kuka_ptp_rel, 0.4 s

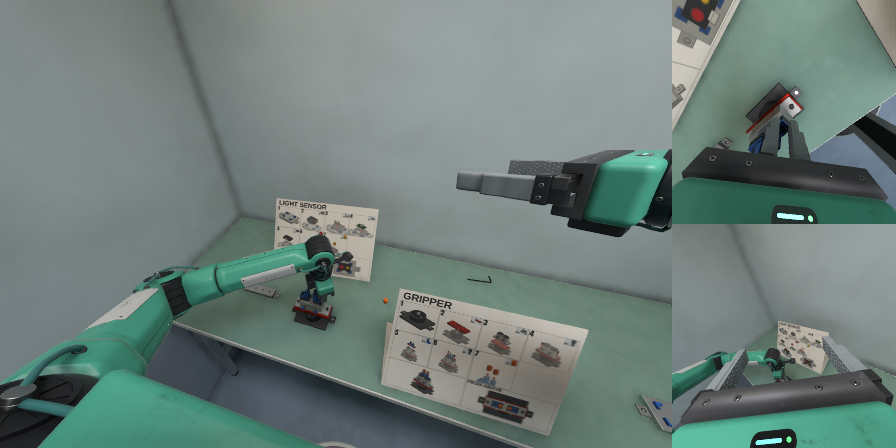R joints 69 38 -20 142 -108 86 45, 437 -104 1506, 64 70 -32, 71 -69 -11, 110. L joints 46 38 -64 106 -123 95 3, 522 174 991, 0 0 -100, -83 -56 -1, 14. Torso joints 836. Base. Head 15 40. Camera 138 23 1637, 74 20 -64, 26 -96 0

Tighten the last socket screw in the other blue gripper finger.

R: PTP_REL {A1 -0.06, A2 0.01, A3 0.00, A4 -0.05, A5 -0.01, A6 -0.04, A7 -0.07}
L: PTP_REL {A1 4.86, A2 1.71, A3 -6.85, A4 0.73, A5 2.97, A6 -3.82, A7 -37.17}
L: GRIP(0.0)
